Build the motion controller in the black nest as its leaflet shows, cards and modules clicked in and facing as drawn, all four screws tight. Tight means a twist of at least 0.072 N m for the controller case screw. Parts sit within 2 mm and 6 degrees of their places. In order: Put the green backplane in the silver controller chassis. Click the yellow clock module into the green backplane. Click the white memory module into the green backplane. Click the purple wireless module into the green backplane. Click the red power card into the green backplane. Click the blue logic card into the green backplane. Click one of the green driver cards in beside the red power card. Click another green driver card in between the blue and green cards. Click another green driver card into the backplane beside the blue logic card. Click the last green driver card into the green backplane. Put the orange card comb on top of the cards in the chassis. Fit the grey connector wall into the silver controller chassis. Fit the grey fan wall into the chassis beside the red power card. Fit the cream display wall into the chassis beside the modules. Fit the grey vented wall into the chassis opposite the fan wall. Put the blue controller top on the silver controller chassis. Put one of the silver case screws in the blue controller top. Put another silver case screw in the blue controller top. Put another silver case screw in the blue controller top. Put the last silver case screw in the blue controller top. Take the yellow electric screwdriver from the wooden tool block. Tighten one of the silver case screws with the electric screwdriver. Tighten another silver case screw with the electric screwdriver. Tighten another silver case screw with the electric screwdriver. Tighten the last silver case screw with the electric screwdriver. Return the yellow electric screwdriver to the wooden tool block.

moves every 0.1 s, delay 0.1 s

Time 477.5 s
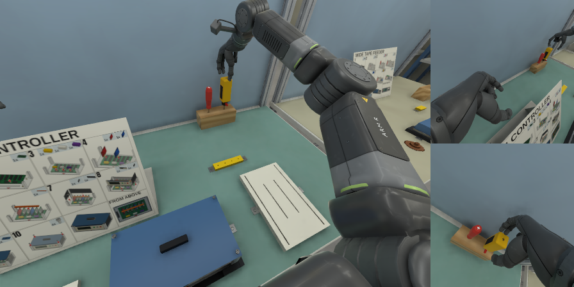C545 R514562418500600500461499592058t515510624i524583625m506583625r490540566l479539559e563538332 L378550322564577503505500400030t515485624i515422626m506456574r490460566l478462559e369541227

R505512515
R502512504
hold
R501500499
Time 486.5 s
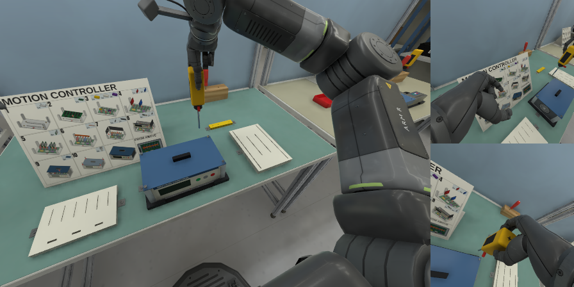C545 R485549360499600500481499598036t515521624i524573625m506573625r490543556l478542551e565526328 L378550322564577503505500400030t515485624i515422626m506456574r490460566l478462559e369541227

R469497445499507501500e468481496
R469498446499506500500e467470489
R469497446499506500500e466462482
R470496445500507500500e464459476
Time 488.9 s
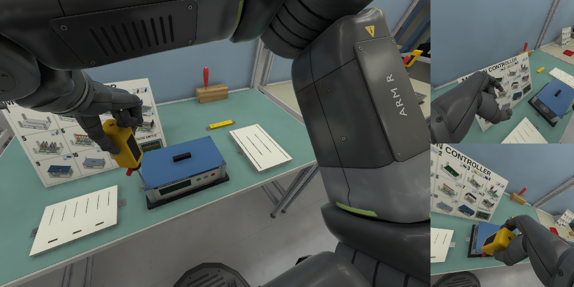C545 R454556309499600500504500600036t514521624i524572625m506573625r490543556l478542551e528502311 L378550323564577503505500400030t515485624i515422626m506456574r490460566l478462559e369541228

Rt503526493i499487497m500488497
R501505500t503528492i499486497m500487496
Rt504530491i498485497m500486496
hold
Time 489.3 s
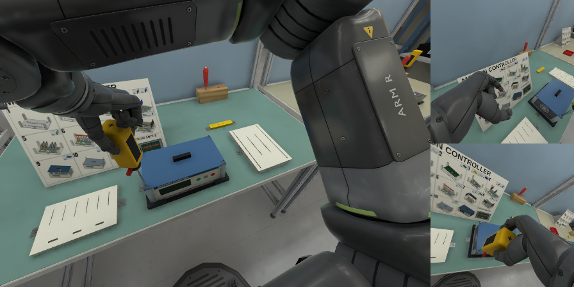C545 R454556309499600500504500600036t514521624i524572625m506573625r490543556l478542551e528502312 L378550323564577503505500400030t515485624i515422626m506456574r490460566l478462559e369541228

hold
R502504499
R502503499t503528491i499486496m499487496
Rt503527492
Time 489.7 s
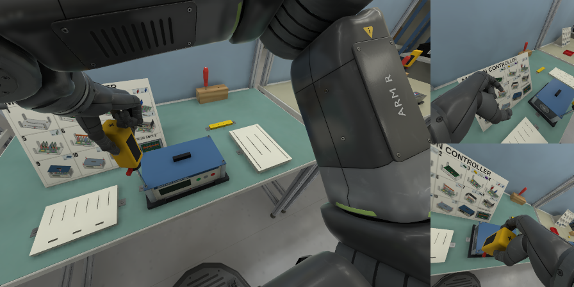C545 R454556309499600500504500600036t515521624i524572625m506573625r490543556l478542551e528502312 L378550323564577503505500400030t515485624i515422626m506456574r490460566l478462559e369541228

Rt503526493i499487497m499488497
Rm500488496
R502503499t503527492
hold
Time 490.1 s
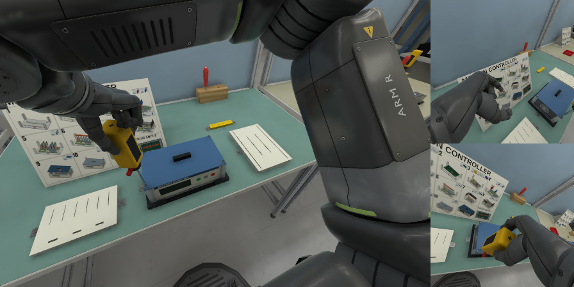C545 R454556309499600500504500600036t515521624i524572625m506573625r490543556l478542551e528502311 L378550323564577503505500400030t515485624i515422626m506456574r490460566l478462559e369541228

hold
hold
R501504499
hold
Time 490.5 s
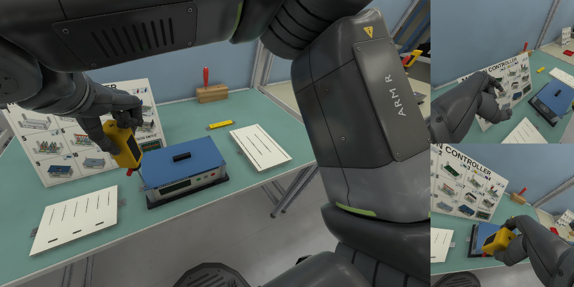C545 R454556309499600500504500600036t515521624i524572625m507573625r490543556l478542551e528502312 L378550323564577503505500400030t515485624i515422626m506456574r490460566l478462559e369541228

hold
hold
hold
hold
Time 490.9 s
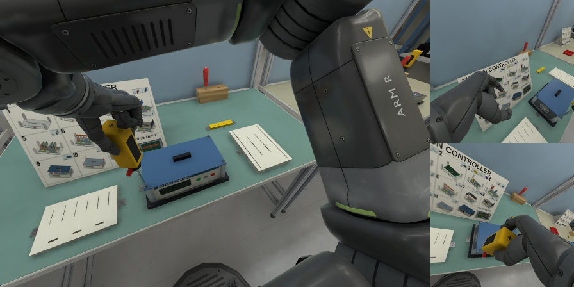C545 R454557309499600500504500600036t515521624i524572625m507573625r490543556l478542551e528502312 L378550323564577503505500400030t515485624i515422626m506456574r490460566l478462559e369541228

R502504500t504527492i498486496m499487496
hold
hold
R502504499t504529491i498485497m499487496
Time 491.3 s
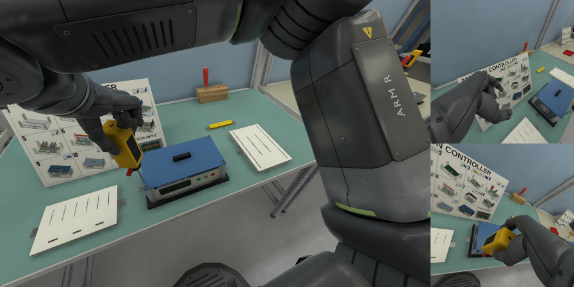C545 R454557309499600500504501600036t515521624i524572625m506573625r490543556l478542551e528502312 L378550323564577503505500400030t515485624i515422626m506456574r490460566l478462559e369541228

Rt504531491m499486496
Rt504531490i498484496
hold
Rt503530491
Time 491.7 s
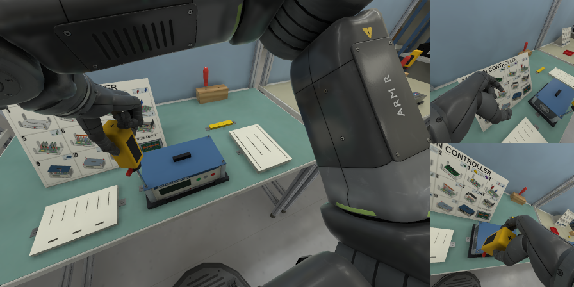C545 R454557309499600500504501600036t516522624i523573625m505572625r490543556l478542551e528502312 L378550323564577503505500400030t515485624i515422626m506456574r490460566l478462559e369541228

R501504499
hold
Rt503529491i499485496m500487496
hold
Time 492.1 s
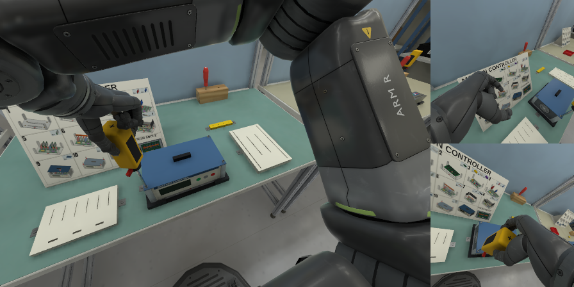C545 R454557309499600500504501600036t516521624i523573625m505572625r490543556l478542551e528502312 L378550323564577503505500400030t515485624i515422626m506456574r490460566l478462559e369541228

R502504500
hold
hold
R502504499
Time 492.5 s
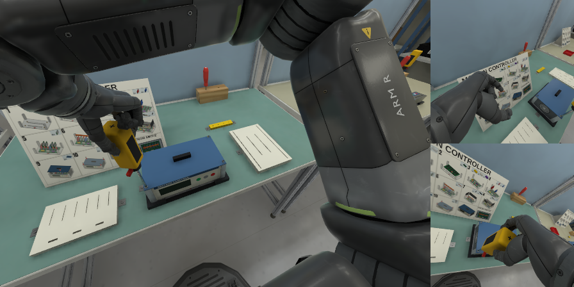C545 R454557309499600499504501600036t516521624i524573625m506572625r490543556l478542551e528502312 L378550323564577503505500400030t515485624i515422626m506456574r490460566l478462559e369541228

hold
R501504499t502529491
hold
hold
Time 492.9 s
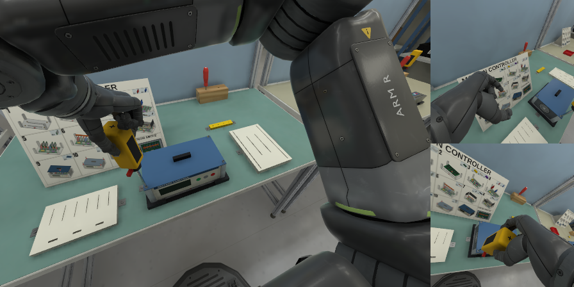C545 R454557309499600500504501600036t515521624i524572625m506573625r490543556l478542551e528502312 L378550323564577503505500400030t515485624i515422626m506456574r490460566l478462559e369541228

hold
hold
hold
hold
